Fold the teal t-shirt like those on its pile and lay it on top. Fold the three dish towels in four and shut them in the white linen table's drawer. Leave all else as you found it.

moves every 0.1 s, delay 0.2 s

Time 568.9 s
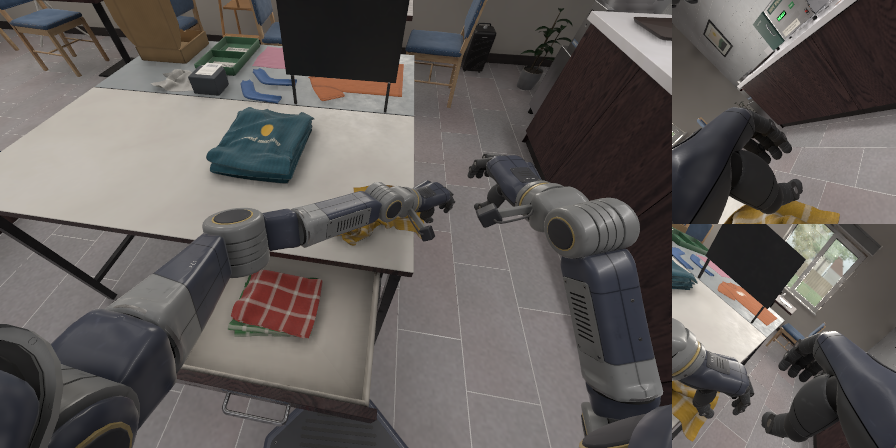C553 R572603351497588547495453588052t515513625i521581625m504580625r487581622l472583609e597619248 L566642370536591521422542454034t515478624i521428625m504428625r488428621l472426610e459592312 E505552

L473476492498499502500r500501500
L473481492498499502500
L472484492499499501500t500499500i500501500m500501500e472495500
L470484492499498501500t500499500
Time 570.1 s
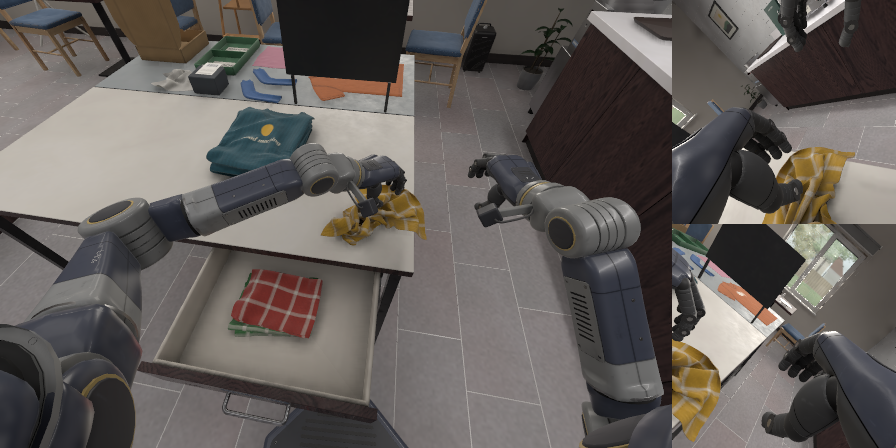C553 R572602351497588547495453588052t515513625i521581625m504580625r487581622l472583609e598619248 L527617361528594520423535447033t515477624i521429625m504429625r488428621l472426609e419587309 E505552

L459493493t500498500i500501500m500500501r500501500l500501500e468493481
L457493493499499501500t500499500m500501500
L456494493499498501500t500497500i500502500r500501500l500501500
L455496494499498501500t500501500i501500500m500501500
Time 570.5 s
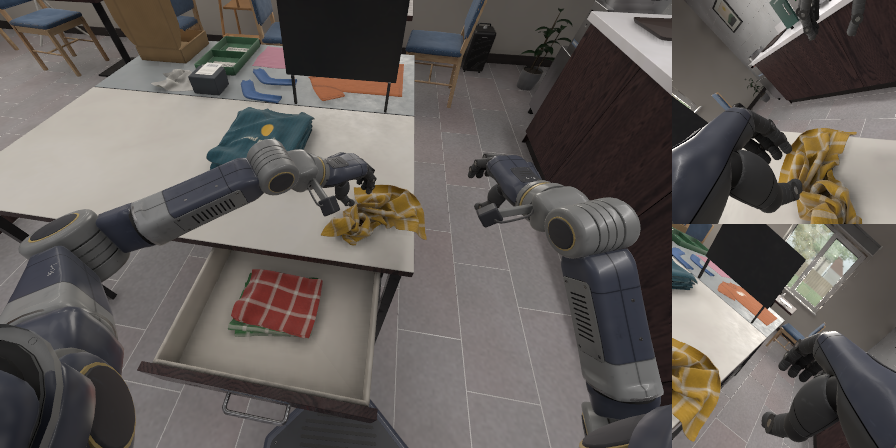C553 R572602351497588547495453588052t515513625i521581625m504580625r487581622l472583609e598619248 L510614358527594520424533444031t515476624i521430625m504430625r488429621l472427609e405585301 E505552

L459498494499498501500t500501500e476496475
L468499495t500501500
L480499497
hold
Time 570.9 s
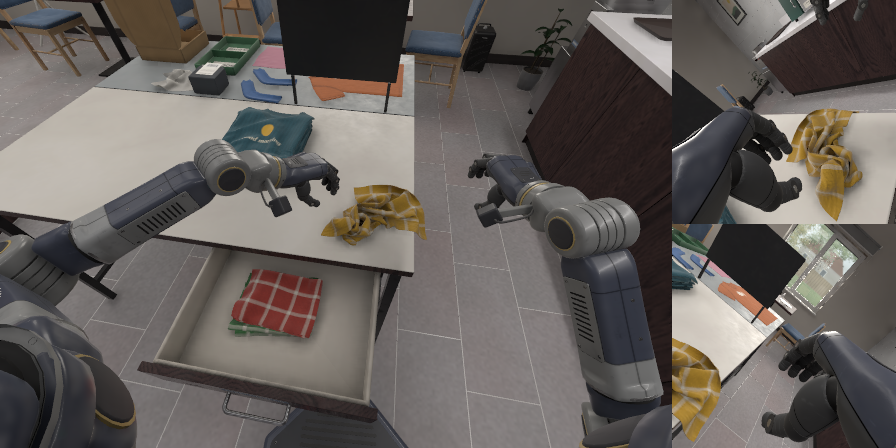C553 R572602351497588547495453588052t515513625i521581625m504580625r487581622l472583609e598619248 L491612355525595519426532441030t515475624i521431625m504431625r488430621l472428610e393585289 E505552

hold
hold
L500499499
hold
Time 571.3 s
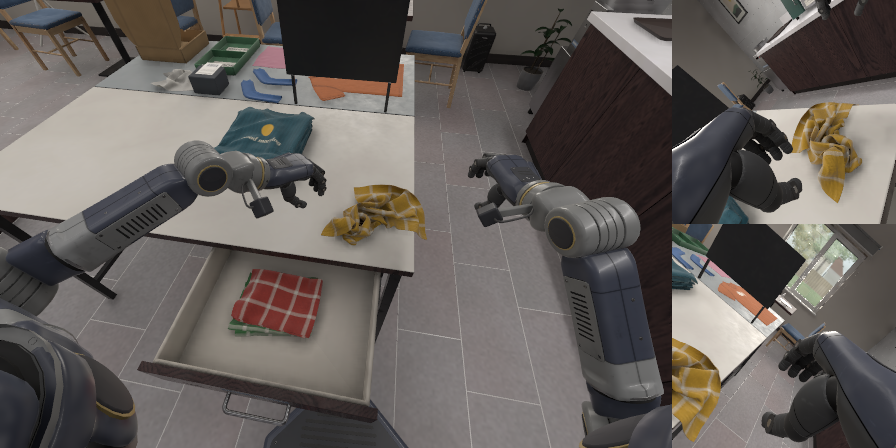C553 R572602351497588547495453588052t515513625i521581625m504580625r487581622l472583609e598619248 L486612355525595519425532441030t515476624i522431625m504431625r488430621l472428610e390584286 E505552

hold
L500500500
hold
hold
hold
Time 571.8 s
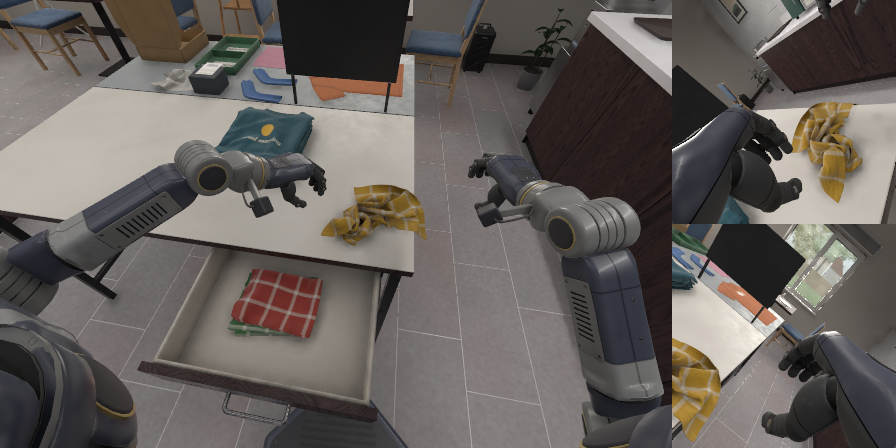C553 R572602351497588547495453588052t515513625i521581625m504580625r487581622l472583609e598619248 L486612355525595519425531441030t515476624i522431625m504431625r488430621l472428610e390584286 E505552

R500506499501500502500i500499500r500499500
R501515499503499505500l500499500
R501524498505498508500t500505499i500497500m500499500
R501531498505498510500t500502499i500498500r500498500l500499500
R501533498506499510500t500505499i500497500m500498500
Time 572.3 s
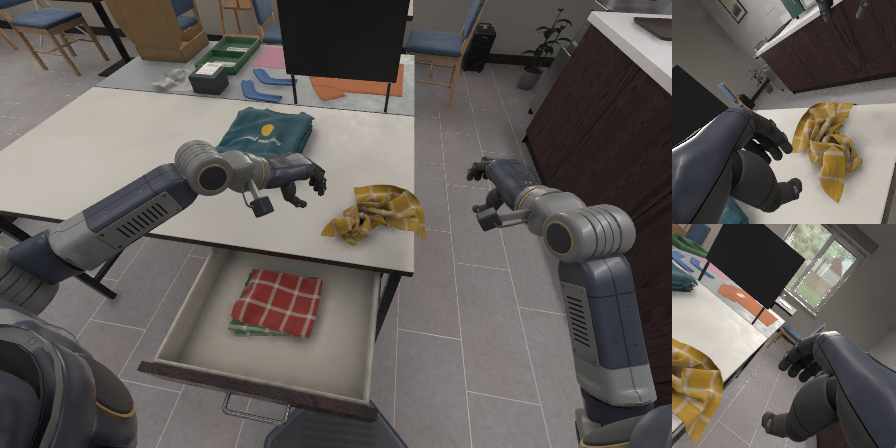C553 R572605351494587549496451587052t515513625i521580625m504580625r487581622l472583609e594622245 L486612355525595519425531441030t515476624i522431625m504431625r488430621l472428610e391584286 E505552

R502533499506499510500t500499500i501500500m500501500l500499500e464513478
R502532499506498511500i501500500m500499500
R502533499506498511500t500499500i500499500m500500501r500499500l500499500e463509490
R502533499506499510500i499499500m500498500l500499500e455510499
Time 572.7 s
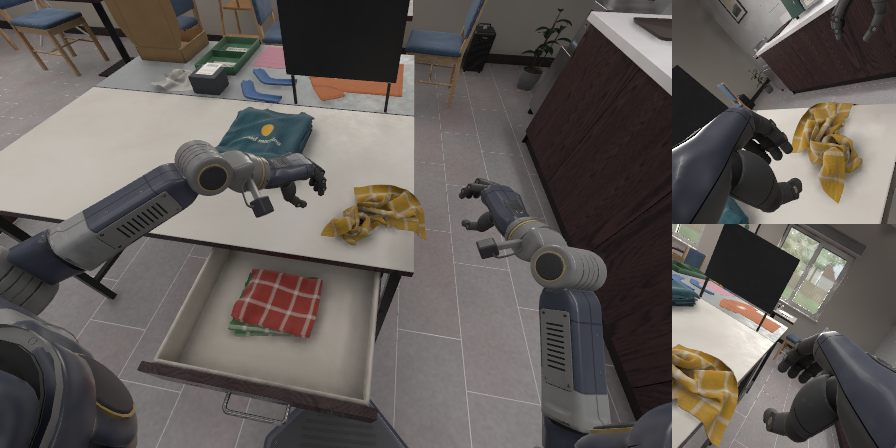C553 R572620352480581556502444583046t515517624i521578625m504579625r487579622l472581609e578630233 L486612355525595519425531441030t515476624i522431625m504431625r488430621l472428610e391584286 E505552

R501532499506499510500i499500500m500501500r500498500l500498500e456507506
R500532499506499510500t500505500i500498500m500499500e465503507
R499533500505499509500t500501500i500499500m500498500e478501505
R497534501505500509500t500505500i500497500e491500502
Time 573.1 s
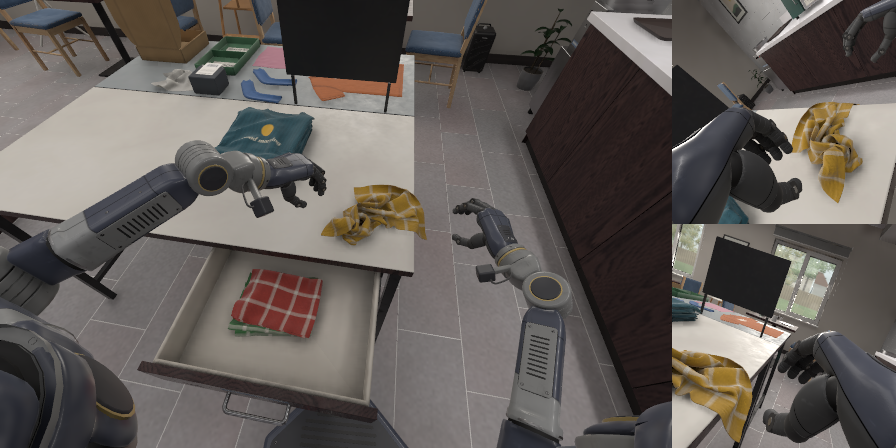C553 R572634352466571562511437577046t515516624i521577625m504578625r487578622l472580609e559634232 L486612355525595519426531441030t515476624i522431625m504431625r488430621l472428610e391584286 E505552

R495535503505500510500t500500501i500499500m500498500r500499500l500499500e501500500
R496533504505501510500t500504500i500498500e509500499
R492529506505501509500t500498500i500501500m500499500e518500499
R494525510504502508500e525499502
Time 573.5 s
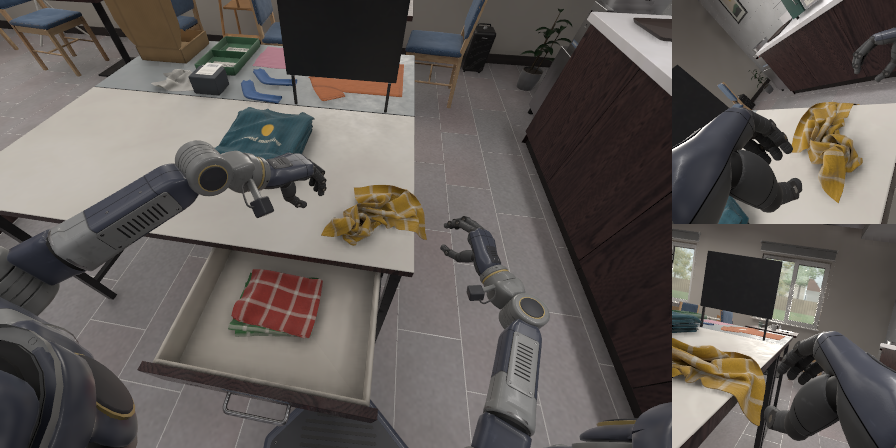C553 R571649353456559567521434572041t515520624i521575625m504576625r487577622l472579609e553634233 L486612355525595519426531441030t515476624i522431625m504431625r488430621l472428610e391584286 E505552

R493521514503502507500i500501500e528498507
R493514516502502505500
R495508515502502503500
R497503508
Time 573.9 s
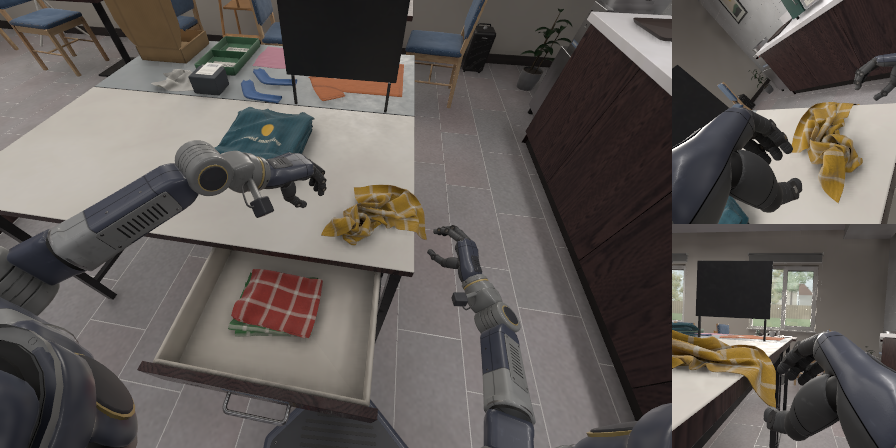C553 R567660358450549571530433568042t515518624i521576625m504575625r487576622l472578609e563633235 L486612355525595519426531441030t515476624i522431625m504431625r488430621l472428610e391584286 E505552

hold
R501498499
hold
Rr500499500l500499500
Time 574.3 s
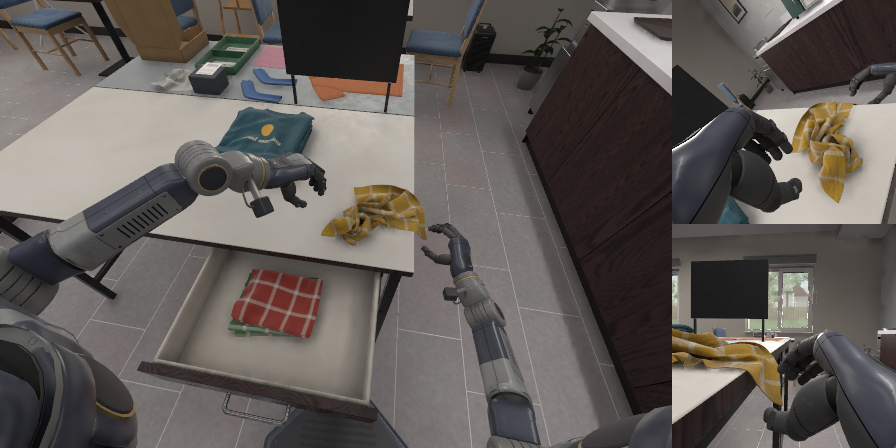C553 R566663362450547573533433566043t515518624i521576625m504575625r487576622l472578609e567633238 L486612355525595519426531441030t515476624i522431625m504431625r488430621l472428610e391584286 E505552

R499500501t500501500i500499500
R498502504i500499500
R498504507t500505500i500498500m500498500
R497504510t500501500i500499500r500499500l500499500
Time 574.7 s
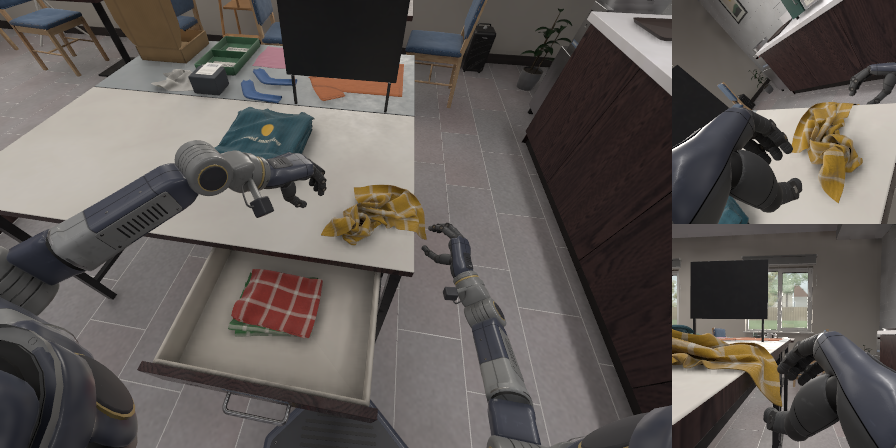C553 R565663363450547573533433566042t515518624i521575625m504575625r487576622l472578609e567633238 L486612355525595519425531441030t515476624i522431625m504431625r488430621l472428610e391584286 E505552

R498503511t500505500i500497500
R497501512t500499500i501500500r500498500l500498500
R497499514t500504500i500498500m500499500e502498515
R497499514t500501500i500498500m500497500r500497500l500497500e499498516
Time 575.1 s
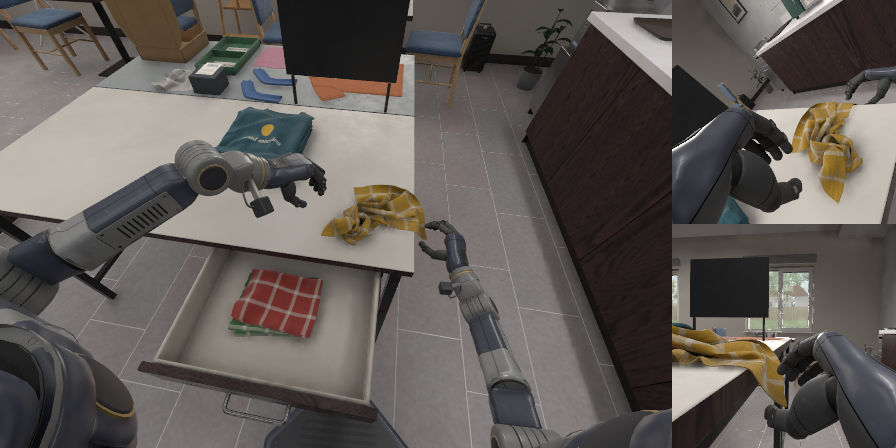C553 R564664366450547573533433566038t515521624i521574625m504574625r487575622l472577609e570632243 L486612355525595519426531441030t515476624i522431625m504431625r488430621l472428610e391584286 E505552

R498499510t500504500m500499500r500494500l500494500e499498512
R499499505t499500500m500498500r500498500l500498500e499499507
hold
R500499499t500498500m500499500
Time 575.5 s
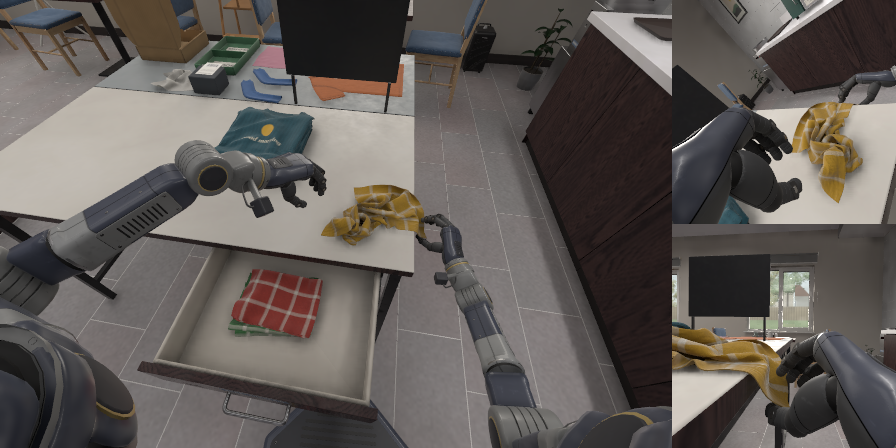C553 R563665373450547573533433566033t515524624i521571625m504572625r487571622l472573609e571631249 L486612355525595519426531441030t515476624i522431625m504431625r488430621l472428610e391584286 E505552

Rt500499500
Rt500502500i500499500r500495500l500495500
Rt501509498i500496499m500498499
Rt500503500i500499500m500499500
Rt501509498i500495499m500497499r500497499l501498500
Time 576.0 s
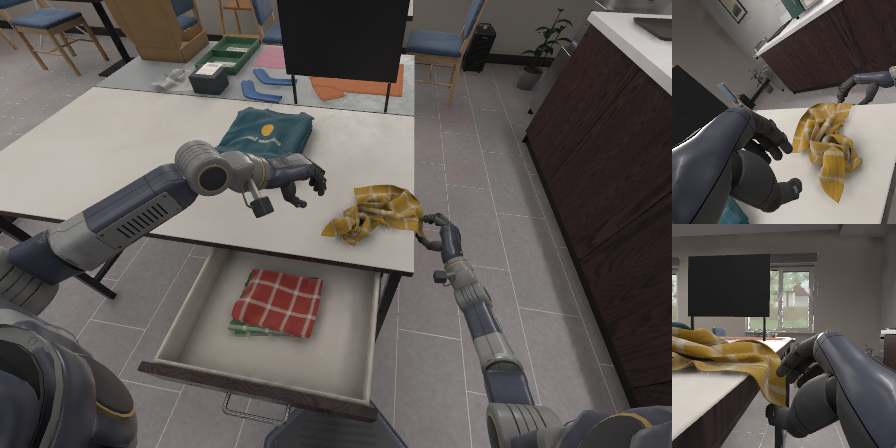C553 R563665373450547573533433566033t515523624i521571625m504571625r487570622l472572609e571631249 L486612355525595519425531441030t515476624i522431625m504431625r488430621l472428610e391584286 E505552

Rt500499500i500500501m500500501r500499500
Rt500507498i500496499m500498499r500499500l500499500
R501499498t499496502i500500501m500499501l500499500e496501500
R501499497t500502500i500498500m500499500r500498500l500498500e495501499
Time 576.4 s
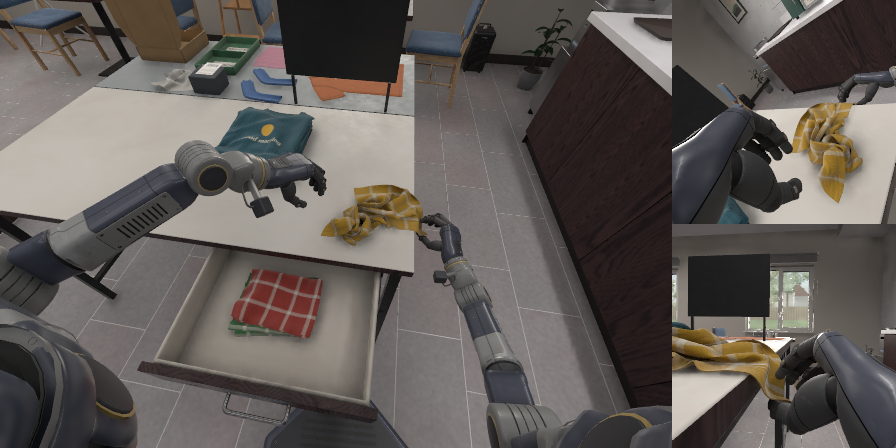C553 R563665373450547573533433566022t516531623i521567625m504568625r487565622l473567609e571631249 L486612355525595519425531441030t515476624i522431625m504431625r488430621l472428610e391584286 E505552

R500499496t500497502m500498501r500499500l500499500e496501499
R501498496t500501500m500499500r500497500l500497500e496501499
Rt501509498i500495499m500497499
R500499498t500501500i500499500m500499500
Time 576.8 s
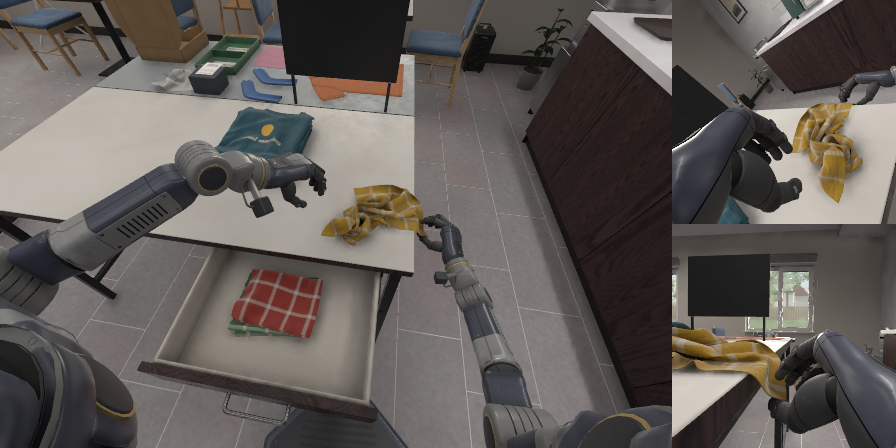C553 R563665373450547573533433566021t515531624i521565625m504567625r487564622l472566609e569632249 L486612355525595519426531441030t515476624i522431625m504431625r488430621l472428610e391584286 E505552

Rt500507498i500496499m500497499r500498500l500499500
Rt499495502i500501501m500498501r500502500l500502500
Rt500502500i500499500m500499500r500499500l500499500
Rt500496501i500502500m500501500r500502500l500501500
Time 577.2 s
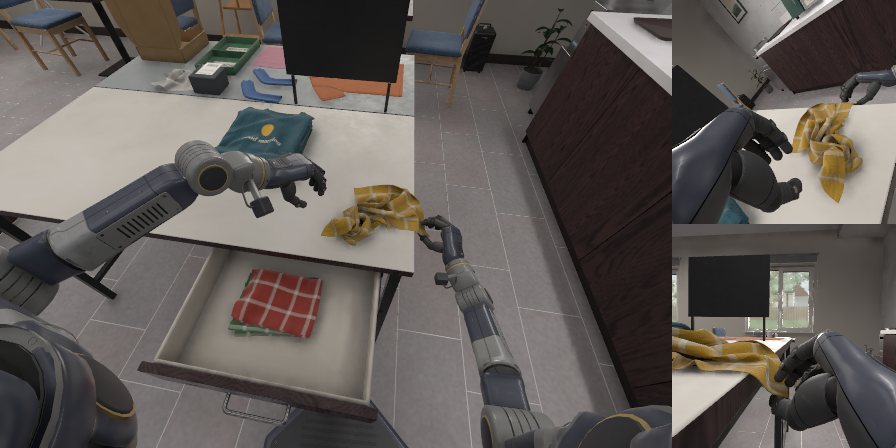C553 R563664372450547573533433566015t515534623i521563625m504565625r487561622l472563609e568632248 L486612355525595519425531441030t515476624i522431625m504431625r488430621l472428610e391584286 E505552

Rt500497500i500501500m500499500l500502500
Rm500499500l500502500
hold
hold
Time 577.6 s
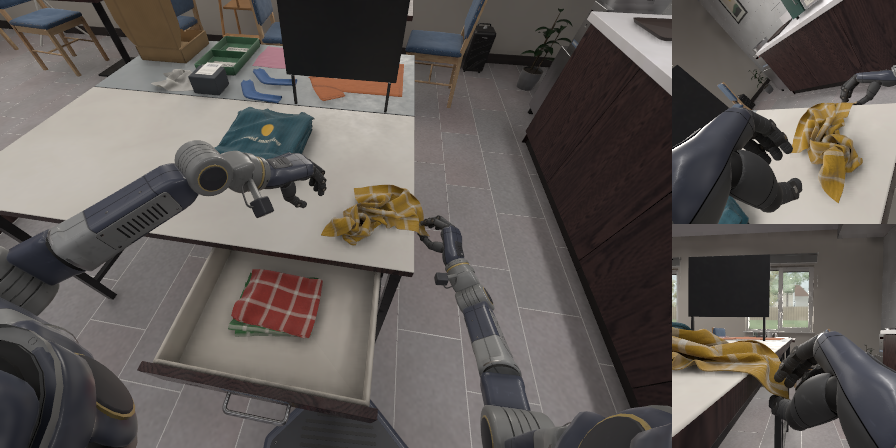C553 R563664372450547573533433566017t515532624i521563625m504564625r487563622l472564609e568632248 L486612355525595519426531441030t515476624i522431625m504431625r488430621l472428610e391584286 E505552

R500500499t500502500i500497500m500498500r500498500l500498500
R500501498t501504500i500499500m500499500r500495500l500495500
R499501498t500502500i500498500m500497500r500496500l500496500
R499501498t500503500i500498500m500499500r500496500l500495500
R499500498t501510497i500494498m500497499r500497500
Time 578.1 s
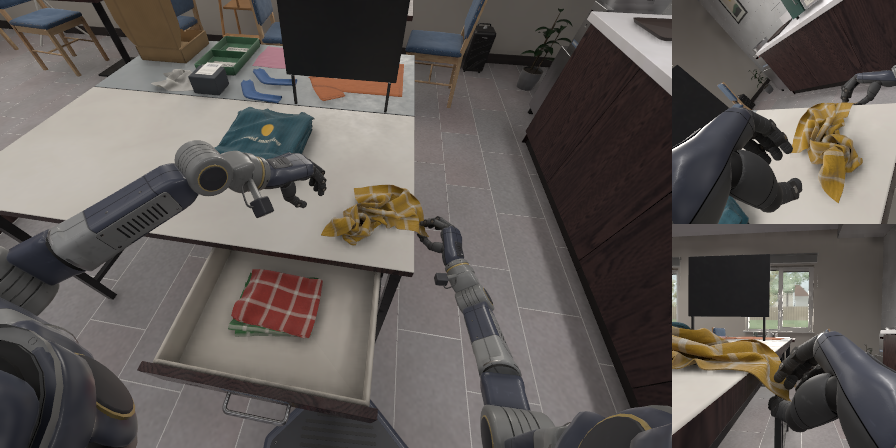C553 R563665372450547573533433566015t515532624i521562625m504562625r487561622l472563609e568632248 L486612355525595519425531441030t515476624i522431625m504431625r488430621l472428610e391584286 E505552

Rt500501500i500499500m500499500
Rt501507498i500497499m500497499r500498500l501498500
Rt499497502i500501501m500498501r500500499l501500500
Rt499500500m499500500r500499500l500499500
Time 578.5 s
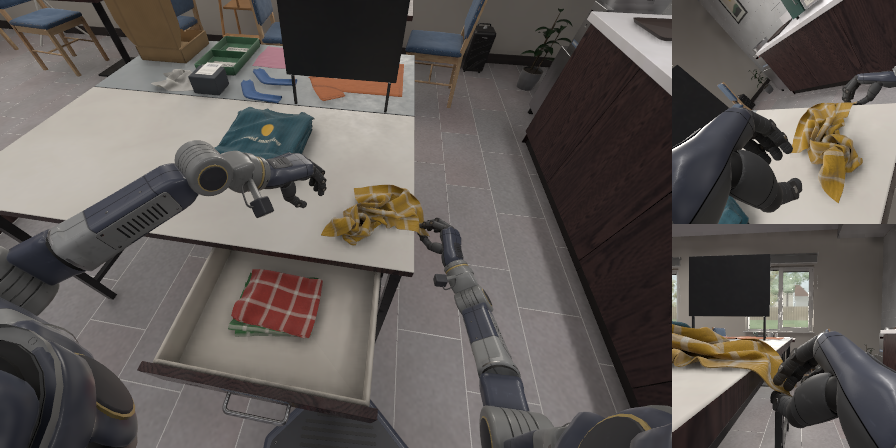C553 R563665371450547573533433566005t516539623i521558624m504560625r487557622l472559609e568632248 L486612355525595519425531441030t515476624i522431625m504431625r488430621l472428610e391584286 E505552

Rt500507498i500496499m500498499r500499500l500499500
Rt502518493i499490497m500495498r500497500l500497500
R500500499t502517493
hold
Ri500491497m500497499
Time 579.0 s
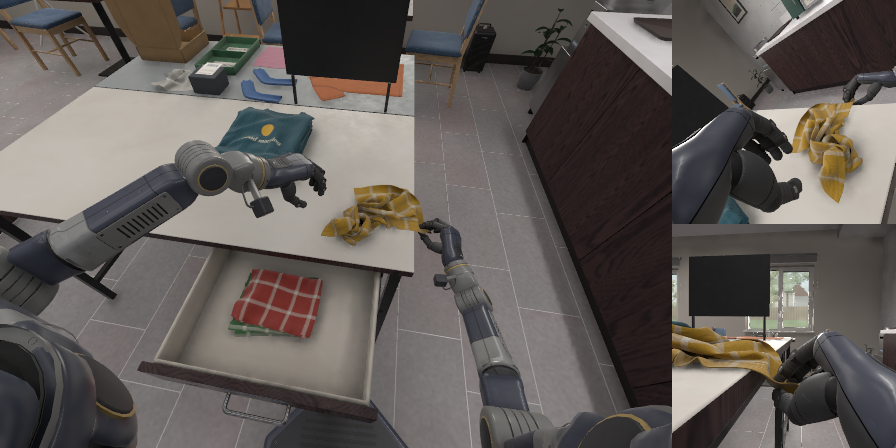C553 R563665371450547573533433566000t515543622i521556624m504557624r487555622l472557609e568632248 L486612355525595519425531441030t515476624i522431625m504431625r488430621l472428610e391584286 E505552

Rt502513495
Rr500499500l500499500
Rm500496499
Rt502513494i499490496l500499500
R500498499r500499500
R500493499499498498500i499489496l500499500
R500486499497496495500
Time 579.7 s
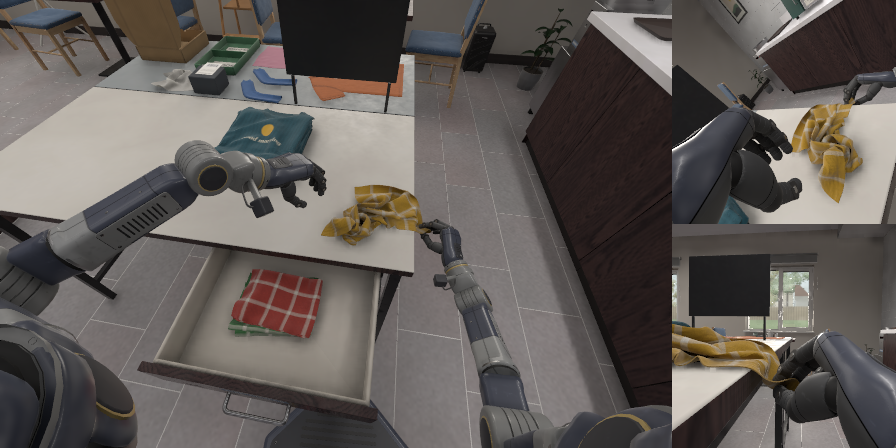C553 R563665371450547573533433566000t516545622i521557625m504554624r487552621l472554609e568632248 L486612355525595519425531441030t515476624i522431625m504431625r488430621l472428610e391584286 E505552

R500478500495495492500
R499472501494494491500t502514494
R499469502494493490500
R499469502494492489500
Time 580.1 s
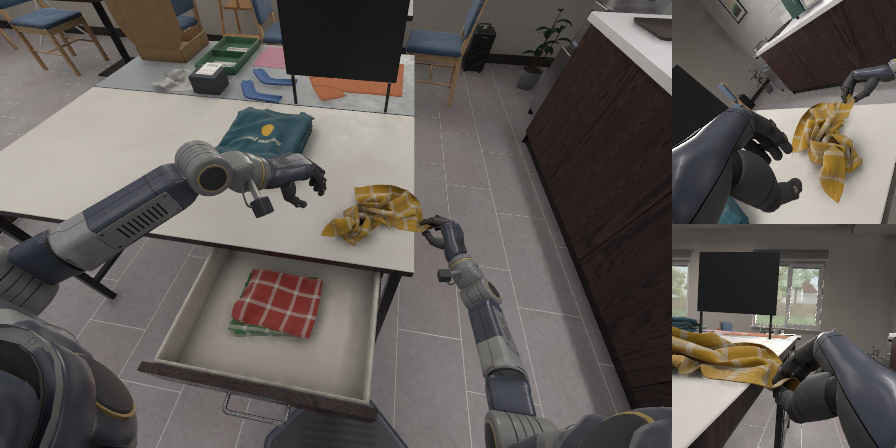C553 R563660371450554568525434571000t516545622i521556625m503554624r487552621l472553609e569632246 L486612355525595519425531441030t515476624i522431625m504431625r488430621l472428610e391584286 E505552

R498469502494493490500
R498469502494494490500m501496498r500499500
R497469502494496490500
R496469502494499490500
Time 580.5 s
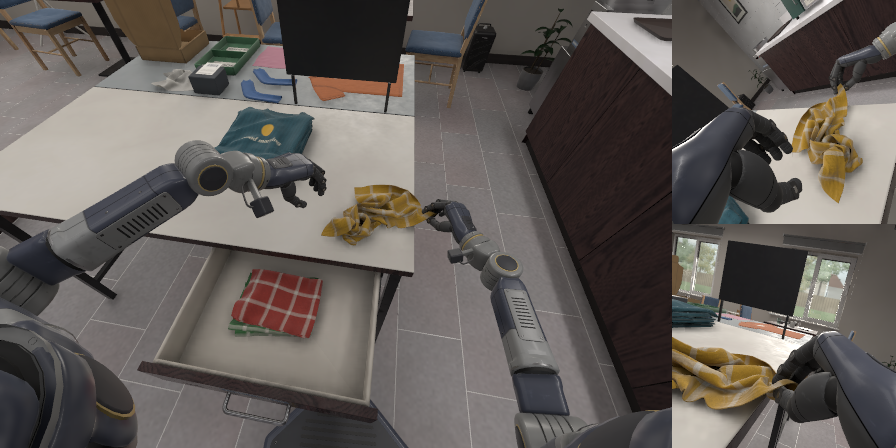C553 R562647372453567558507438578000t516545622i521557625m503554624r487552621l472553609e581628246 L486612355525595519425531441030t515476624i522431625m504431625r488430621l472428610e391584286 E505552

R493469502494502491500e519486513
R492470503495504491500
R491469504496506491500
R490468504495507491500
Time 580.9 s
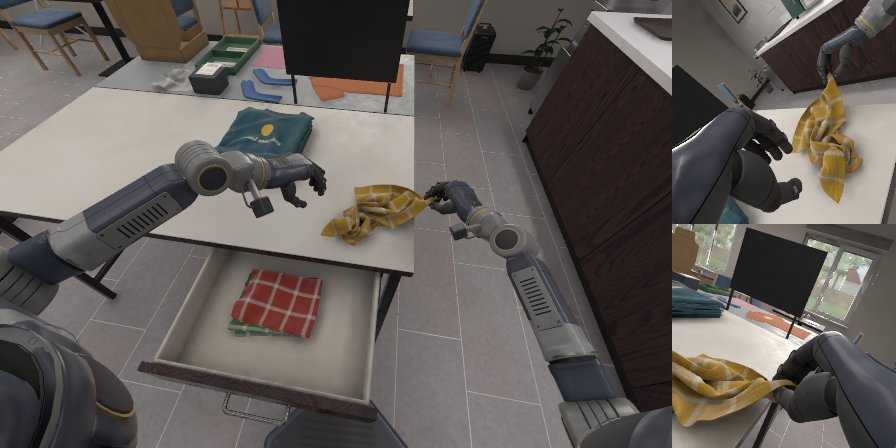C553 R560634373463578550496445583000t516545622i522557625m504554624r487551621l472553609e594621251 L486612355525595519425531441030t515476624i522431625m504431625r488430621l472428610e390584286 E505552

R490467505495507490500
R491467506496507490500
R491467505496507490500
R491467505495507490500
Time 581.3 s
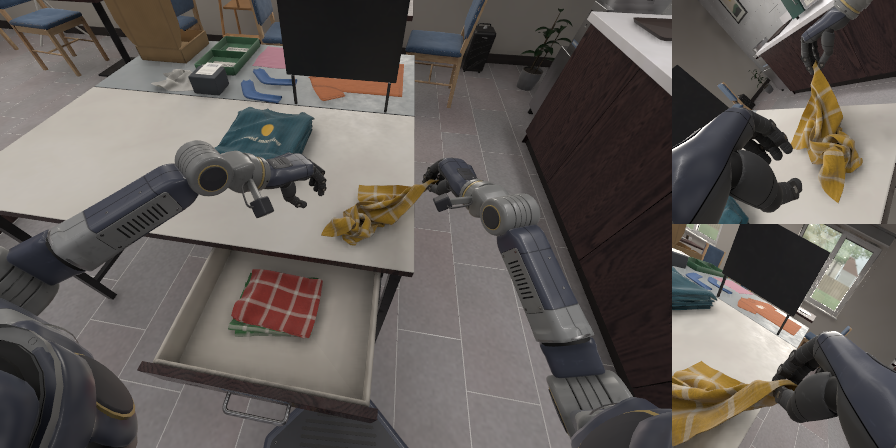C553 R557621376479586546496452588000t516545622i522557625m504554624r487551621l472553609e592619260 L486612355525595519425531441030t515476624i522431625m504431625r488430621l472428610e391584286 E505552

R492467506496508493500e503475536
R494467506498509496500e500476532
R496468505500510500500e496480527
R497468506502512503500e493483524
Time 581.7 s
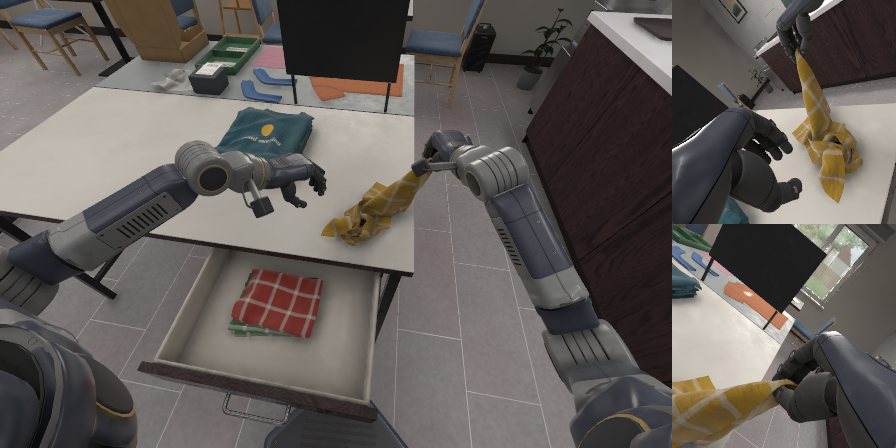C553 R553606378496591542500458591000t516545622i522557625m504554624r487551621l472553609e593610275 L486612355525595519425531441030t515476624i522431625m504431625r488430621l472428610e391584285 E505552

R498469507503512504500e491483524
R498468508503512505500e490482524
R498468508502512505500e489480524
R498468509502512505500e488478523
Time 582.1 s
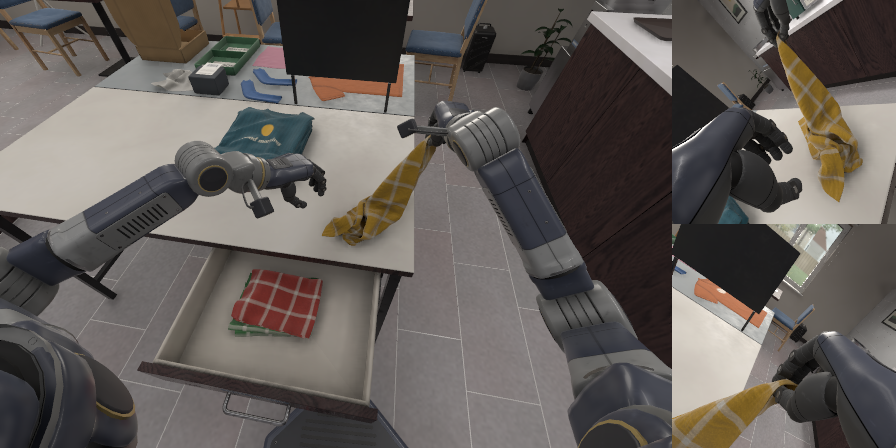C553 R552592382501590544516457589000t516545622i522557625m504554624r487551621l472553609e591602286 L486612355525595519425531441030t515476624i522431625m504431625r488430621l472428610e391584285 E505552

R499468509503513505500e487478521
R500469508503513504500e486477520
R500469508503512504500e486477519
R501469507503512504500e486477517
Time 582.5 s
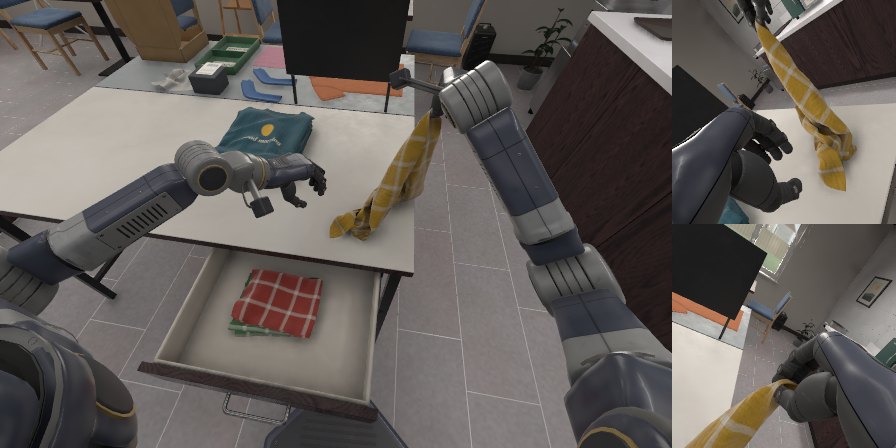C553 R551578386502588547536456582000t516545622i522557625m504554624r487551621l472553609e585593296 L486612355525595519425531441030t515476624i522431625m504431625r488430621l472428610e391584285 E505552

R501470506504512504500e486478515
R502470506505513502500e485477514
R503470506505513501500e485476513
R503470506505513501500e485476511
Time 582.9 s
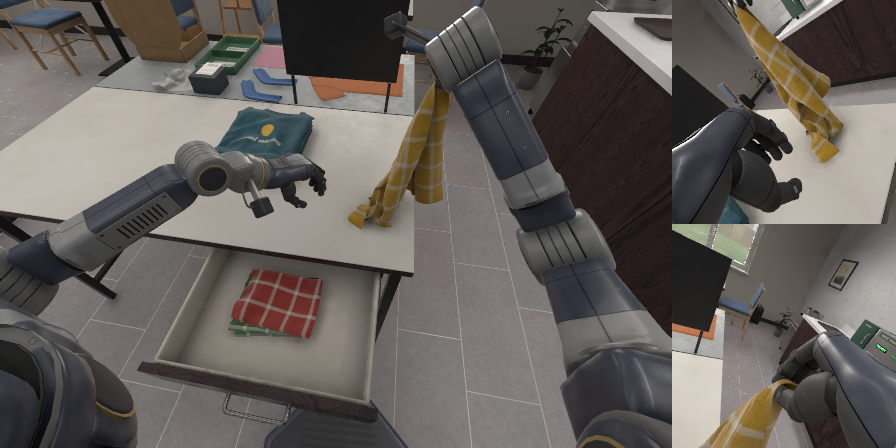C553 R552565390506587550554455571000t516545622i522557625m504554624r487551621l472553609e579583304 L486612355525595519426531441030t515476624i522431625m504431625r488430621l472428610e391584285 E505552

R504471505505513502500e484476510
R505472505506513502500e484476509
R507472505506513501500
R507472504505513501500
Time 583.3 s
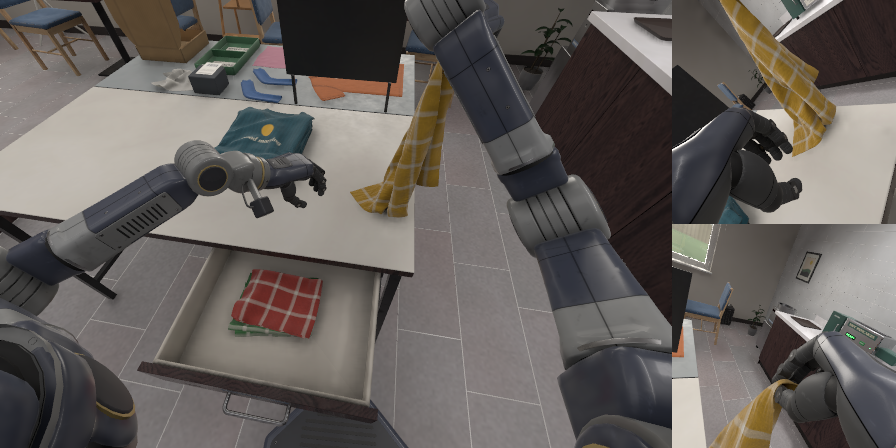C553 R553552393514583554568452556000t516545622i522557625m504554624r487551621l472553609e573572309 L486612355525595519426531441030t515476624i522431625m504431625r488430621l472428610e391584285 E505552

R506477503504511501500
R505483502503508501500
R503490500502505500500
hold
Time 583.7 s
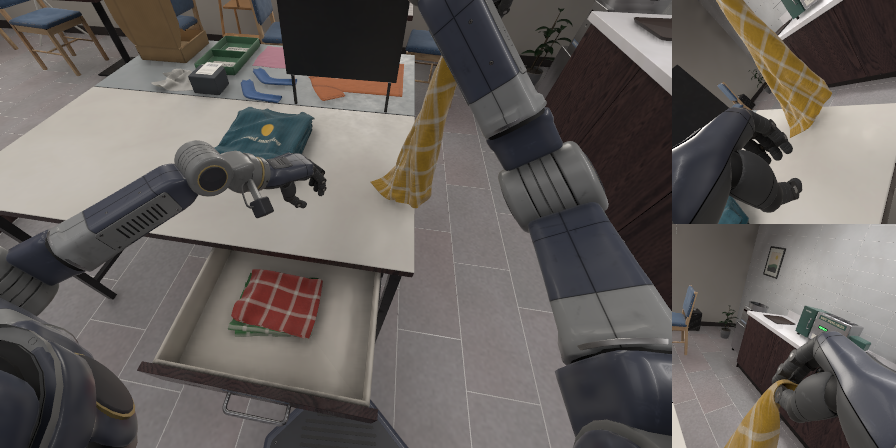C553 R556540396523579556578450538000t516545622i522557625m504554624r487551621l472553609e566562311 L486612355525595519426531441030t515476624i522431625m504431625r488430621l472428610e391584285 E505552

hold
hold
hold
R502500499
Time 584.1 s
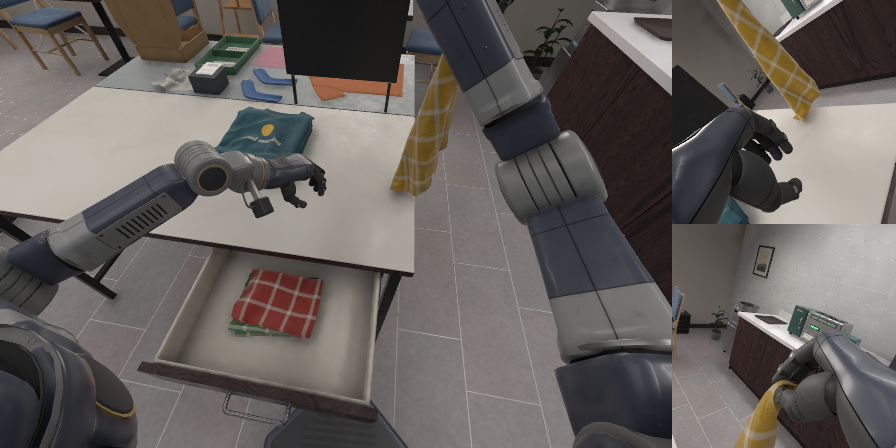C553 R557538396526578556579450534000t516545622i522557625m504554624r487551621l472553609e564560312 L486612355525595519426531441030t515476624i522431625m504431625r488430621l472428610e391584285 E505552

hold
R502500498
hold
R501499498
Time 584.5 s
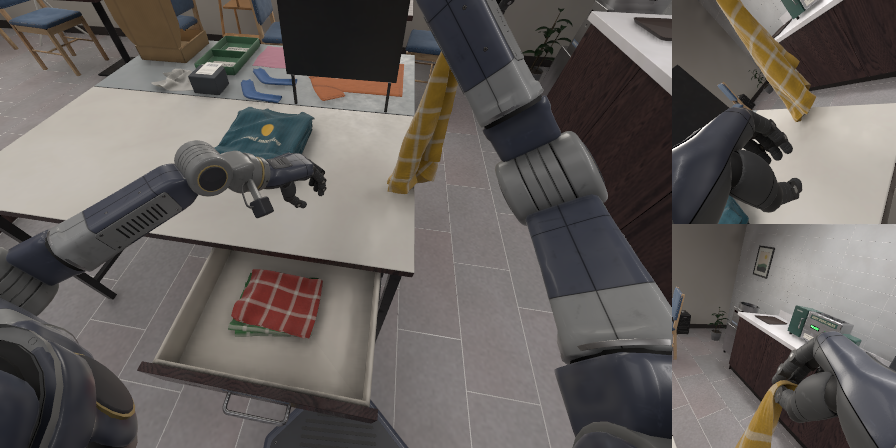C553 R557538396526578557579449534000t516545622i522557625m504554624r487551621l472553609e565560312 L486612355525595519426531441030t515476624i522431625m504431625r488430621l472428610e391584285 E505552

hold
hold
R501497498 L501498499
R501493498e500492500 L501493499e501492502
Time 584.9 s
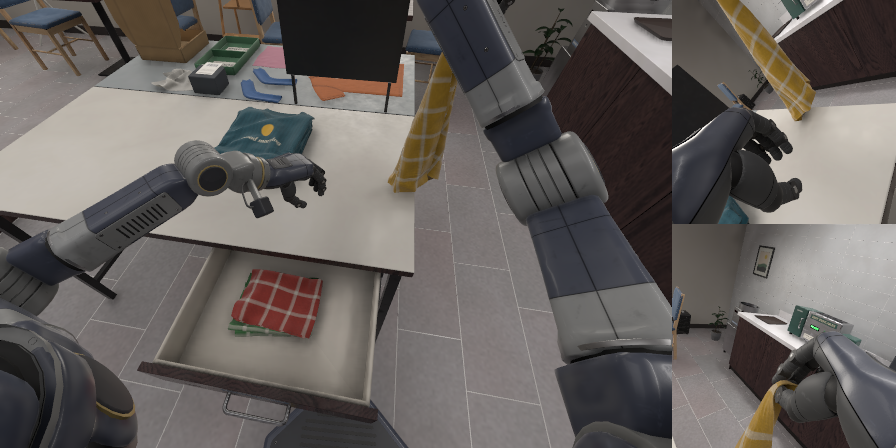C553 R557538396526578556579450534000t516545622i522557625m504554624r487551621l472553609e565560312 L486612355525595519426531441030t515476624i522431625m504431625r488430621l472428610e391584285 E505552

R501487499e500486500 L500486499e501485501
R501480498e500480500 L500480498e501480501
R500476498e498477500 L501476498e501478502
R500473498e498475500 L501473498e501477503
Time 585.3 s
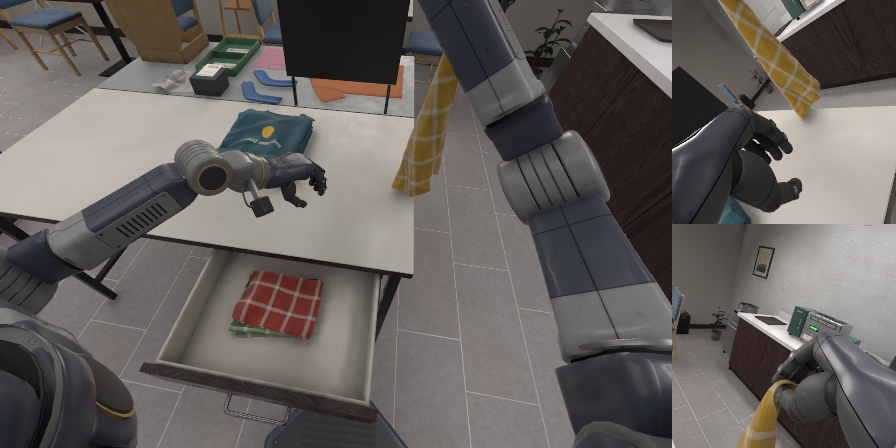C553 R557538396526578556579449534000t516545622i522557625m504554624r487551621l472553609e565560311 L486612355525595519425531441030t515476624i522431625m504431625r488430621l472428610e391584285 E505552

R501476499e498477500 L501476499e501479503
R501480499e499481500 L500481499e501482502
R501482498e499483500 L500483499e501483501
R500483498e499483500 L501483499e502483501
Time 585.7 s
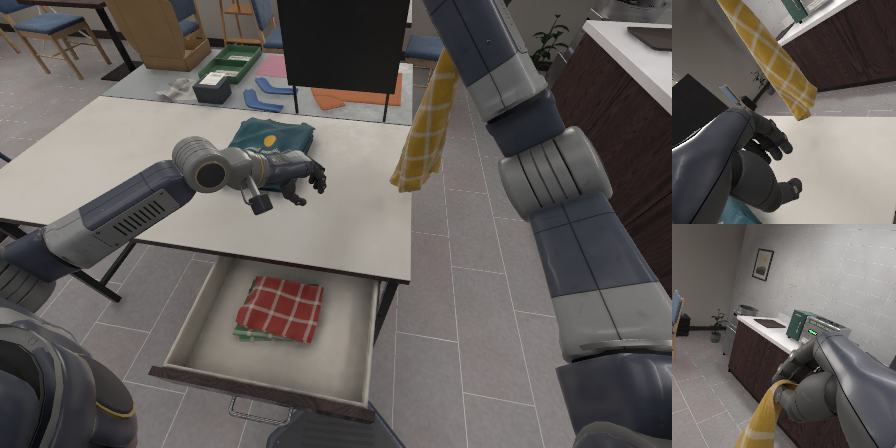C553 R557536396526578556579450534000t516545622i522557625m504554624r487551621l472553609e565558312 L486610355525595519426532441030t515476624i522431625m504431625r488430621l472428610e390583286 E505552

R501480498e499481500 L501480499e502481502
R501480498e499481500 L501480498e501481502
R501482498e499482500 L500482498e501482501
R501482498e499482500 L500482499e501482501
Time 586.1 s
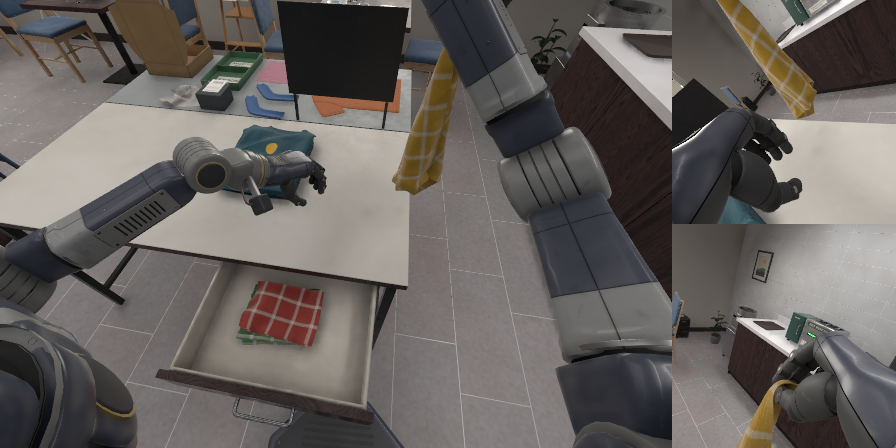C553 R557536396526578556579450534000t516545622i522557625m504554624r487551621l472553609e565558311 L486610355525595519426531441030t515476624i522431625m504431625r488430621l472428610e390583286 E505552

R501482499e499482500 L501482499e502482501
R501479499e499480500 L501479499e502480502
R500478498e499479500 L501478498e501479502
R500480497e499481500 L501481498e501481501
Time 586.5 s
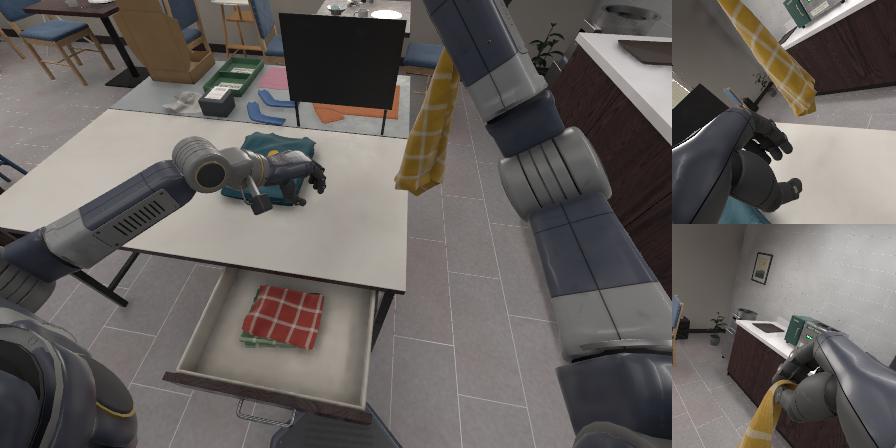C553 R557536396526578556579450534000t516545622i522557625m504554624r487551621l472553609e565557312 L486610355525595519426531441030t515476624i522431625m504431625r488430621l472428610e390582285 E505552

R501486498e501485500 L500486498e502483500
R501492499e502491499 L500492499
hold
hold
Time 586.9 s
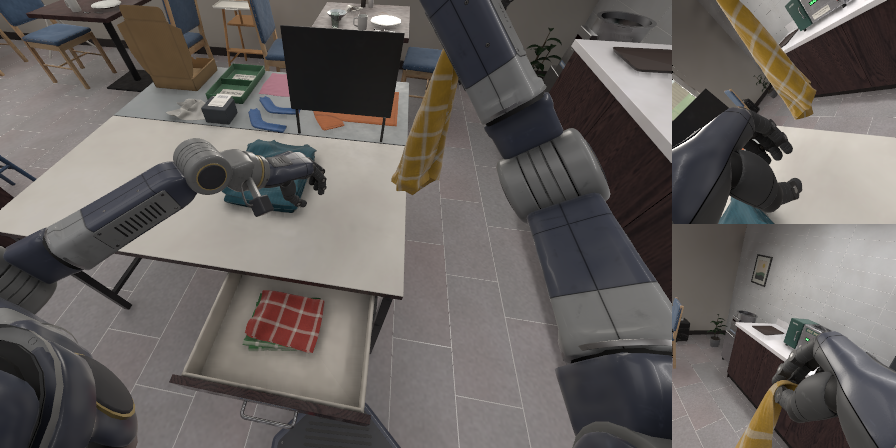C553 R557538396526578557579450534000t516545622i522557625m504554624r487551621l472553609e565559312 L486612355525595519425531441030t515476624i522431625m504431625r488430621l472428610e390584285 E505552

hold
hold
hold
hold
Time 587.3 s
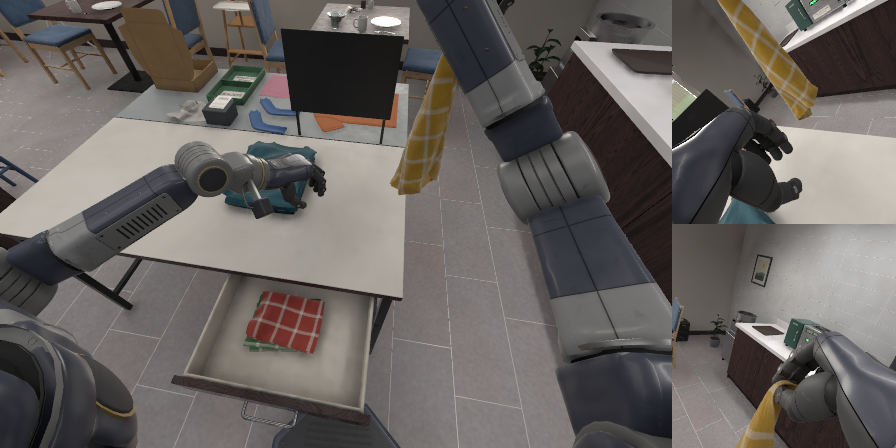C553 R557538396526578557579449534000t516545622i522557625m504554624r487551621l472553609e565560311 L486612355525595519426531441030t515476624i522431625m504431625r488430621l472428610e390584285 E505552

hold
R501499498
hold
hold
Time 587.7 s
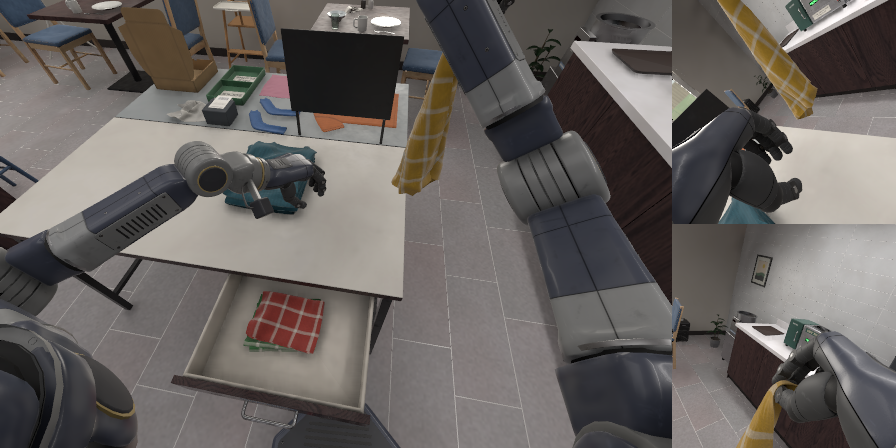C553 R557538396526578557579449534000t516545622i522557625m504554624r487551621l472553609e565560311 L486612355525595519426531441030t515476624i522431625m504431625r488430621l472428610e390584285 E505552

hold
hold
hold
hold
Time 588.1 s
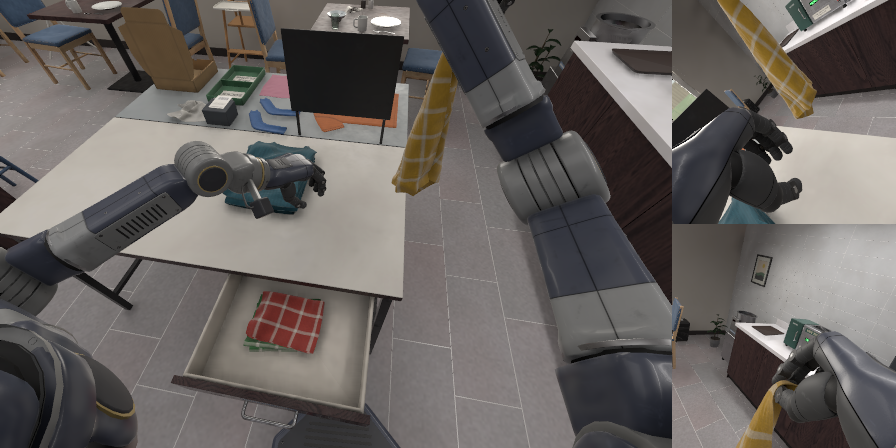C553 R557538396526578556579450534000t516545622i522557625m504554624r487551621l472553609e565560311 L486612355525595519426531441030t515476624i522431625m504431625r488430621l472428610e390584285 E505552

hold
hold
hold
hold
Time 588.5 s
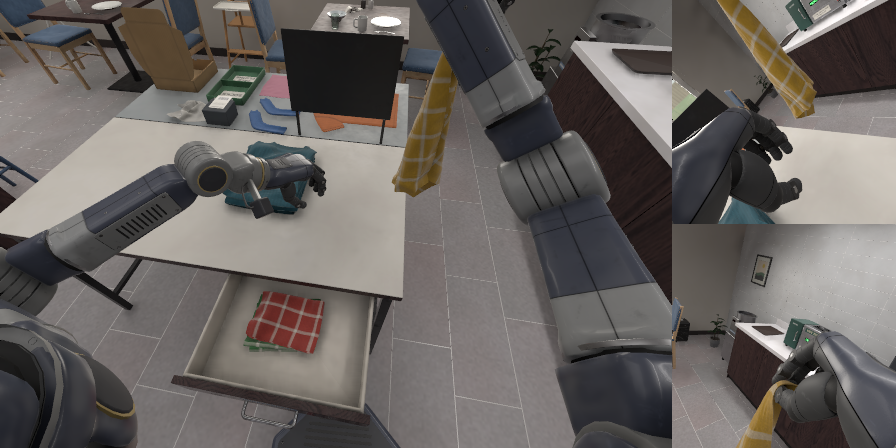C553 R557538396526578556579450534000t516545622i522557625m504554624r487551621l472553609e565560311 L486612355525595519426531441030t515476624i522431625m504431625r488430621l472428610e390584285 E505552

hold
hold
hold
hold
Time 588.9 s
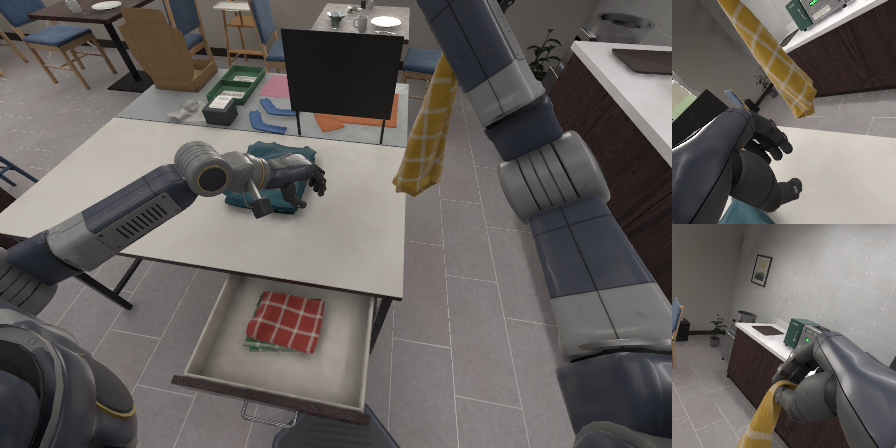C553 R557538396526578556579450534000t516545622i522557625m504554624r487551621l472553609e565560311 L486612355525595519426531441030t515476624i522431625m504431625r488430621l472428610e390584285 E505552

hold
hold
hold
hold
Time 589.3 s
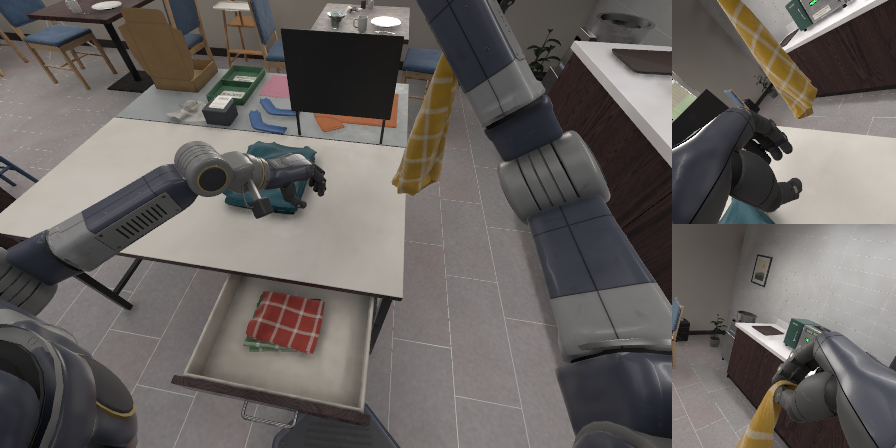C553 R557538396526578556579450534000t516545622i522557625m504554624r487551621l472553609e565560311 L486612355525595519426531441030t515476624i522431625m504431625r488430621l472428610e390584285 E505552

hold
hold
hold
B500501500
